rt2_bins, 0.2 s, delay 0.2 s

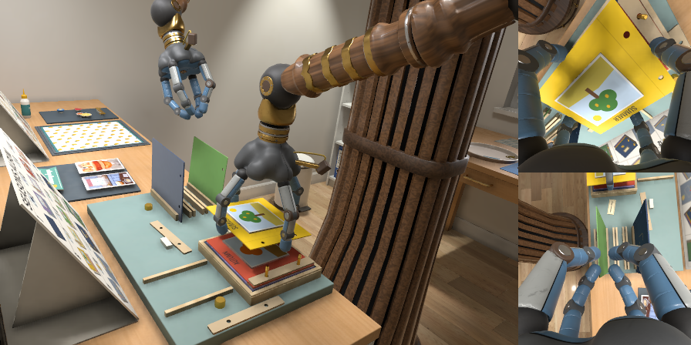R 481 -247 260, -2 59 -80, 64 -61 -46, 25, tips 0 -22 179, 22 0 179, 0 23 179, -22 0 179. L 508 98 114, 6 -2 -100, 4 100 -2, 173, tips 0 96 179, 83 0 179, 0 -97 179, -83 -1 179. Base. Camera 979 675 531, -58 -72 -38, -80 59 10

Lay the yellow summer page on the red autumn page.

0 125 126 116 127 123 129 222 128 128 128 128 128 128 128 128 128 128 128 128 128 128 126 128 128 128 48 128 128 128 128 128 128 128 128 128 128 128 128 128 128 128
